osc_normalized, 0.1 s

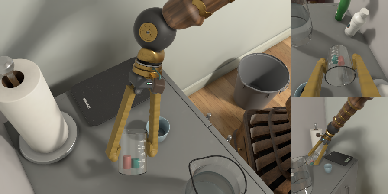R 835 308 120, 16 55 -82, 88 29 37, 86. Camera 780 617 844, 3 -55 -83, -100 -4 -1

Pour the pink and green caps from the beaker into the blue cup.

[-0.040, -0.009, -0.003, 0.088, -0.005, -0.079, -0.09]
